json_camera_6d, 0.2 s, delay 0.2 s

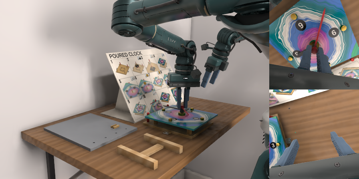R 321 -30 1100, -24 87 43, 65 -19 74, 76. L 178 58 948, -1 97 23, -100 1 -8, 14. Base. Camera 354, 0 -97 -23
{"right": {"position": [0.321, -0.030, 1.100], "rotation": [-0.724, -0.455, 0.518, 0.648, -0.193, 0.737], "gripper": 0.076}, "left": {"position": [0.178, 0.058, 0.948], "rotation": [0.081, 0.234, -0.969, -0.997, 0.012, -0.080], "gripper": 0.014}, "base": [0.000, 0.000, 0.000]}

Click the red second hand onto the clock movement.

{"right": {"position": [0.320, -0.030, 1.101], "rotation": [-0.725, -0.453, 0.519, 0.648, -0.192, 0.737], "gripper": 0.076}, "left": {"position": [0.178, 0.062, 0.949], "rotation": [0.081, 0.230, -0.970, -0.997, 0.016, -0.080], "gripper": 0.000}, "base": [0.000, 0.000, 0.000]}
